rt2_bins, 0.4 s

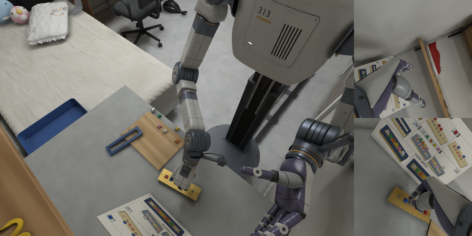R 506 18 840, 0 0 -100, 97 24 0, 0, tips 13 39 125, 17 49 125, 6 44 67, -10 41 60, -22 40 55. L 525 191 1257, 79 -59 14, -61 -75 26, 96, tips 15 12 123, 21 -106 124, 4 -106 125, -13 -107 122, -28 -104 102. Base. Camera 652 135 1642, -37 -38 -85, -68 73 -3

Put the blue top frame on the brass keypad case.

0 128 128 129 128 128 128 255 129 134 126 129 123 126 128 129 128 128 129 128 129 129 128 128 128 128 128 128 128 0 128 128 128 128 128 128 128 128 128 128 128 128 128 128 128 128 128 128
